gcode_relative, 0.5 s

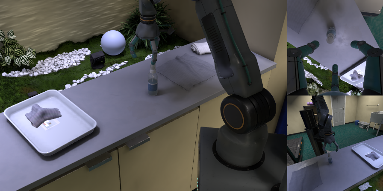R 412 -395 200, 1 1 -100, 46 89 1, 89, tips 0 -53 146, 45 26 146, -46 26 147. Camera 240 803 865, 13 -80 -58, -99 -15 -1

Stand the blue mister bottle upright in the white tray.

G91 G1 X-9.8 Y-11.5 Z0.2 A0.0 B0.0 C0.0 S89.3
